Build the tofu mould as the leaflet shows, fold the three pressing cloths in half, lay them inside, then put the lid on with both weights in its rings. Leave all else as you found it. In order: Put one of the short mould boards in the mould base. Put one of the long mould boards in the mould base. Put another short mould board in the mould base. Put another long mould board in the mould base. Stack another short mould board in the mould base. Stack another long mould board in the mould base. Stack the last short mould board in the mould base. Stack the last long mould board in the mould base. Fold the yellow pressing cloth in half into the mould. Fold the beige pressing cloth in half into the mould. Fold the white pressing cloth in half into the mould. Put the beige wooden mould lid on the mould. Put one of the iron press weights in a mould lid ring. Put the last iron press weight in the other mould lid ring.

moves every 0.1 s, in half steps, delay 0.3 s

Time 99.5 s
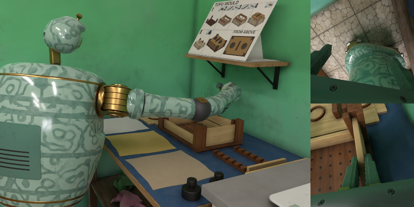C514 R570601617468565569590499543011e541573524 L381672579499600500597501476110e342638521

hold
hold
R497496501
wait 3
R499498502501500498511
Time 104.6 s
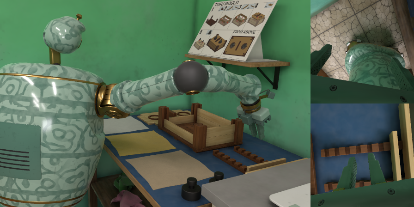C514 R601594509537590524550502414022e523532454 L381672579500600500597500476110e342638521

R512538468
R503526490
R501508498
hold
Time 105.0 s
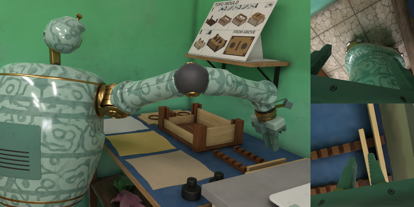C514 R606599496534592518544501410022e524534455 L381672578500600500597500476110e342638521

hold
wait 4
R499508502
R499518502
R500530500499502497500
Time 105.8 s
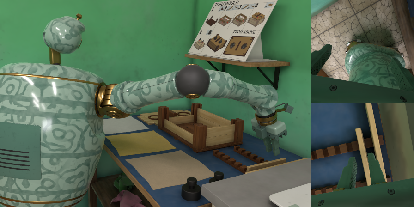C514 R606602496535592518544501410022e524535455 L381672579500600500597501476110e342638521

R500538500e505518496
R500542500
R500540500
R499534497
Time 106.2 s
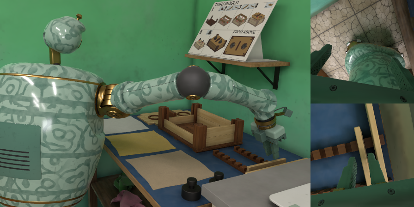C514 R606606496536592517543500410022e525536455 L381672579500600500597500476110e342638521

R498524499
R498512499
hold
hold
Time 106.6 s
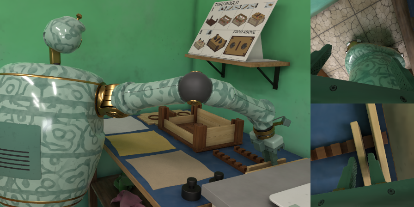C514 R607615496536592517543500410022e527540455 L381672579499600500597501476110e342638521

R500498500500500500478
hold
hold
hold
hold
